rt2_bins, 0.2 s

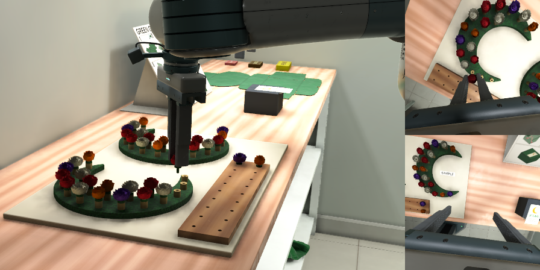R 516 -301 1103, 0 0 -100, 0 -100 0, 128. L 518 225 965, 0 0 -100, 66 -76 0, 25. Base. Camera 179 1230 1317, 27 -92 -28, -96 -29 4

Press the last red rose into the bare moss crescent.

0 128 128 128 128 128 128 0 128 128 113 128 128 128 255 128 128 128
